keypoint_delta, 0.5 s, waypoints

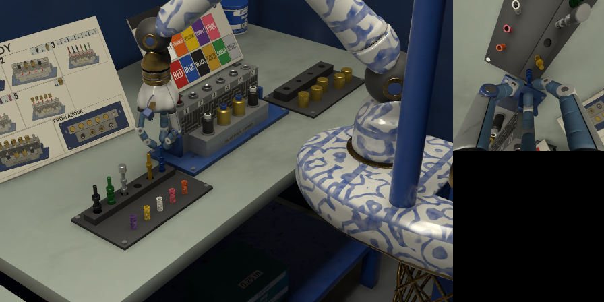R -152 835 1428, 1 100 0, -79 1 62, 18, tips 0 -17 146, 15 8 146, -15 8 146. Base. Camera 938, 0 52 86, 100 1 0

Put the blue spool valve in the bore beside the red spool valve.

R501515501490501503504501492t500505500i496498500m504498500 B500500500
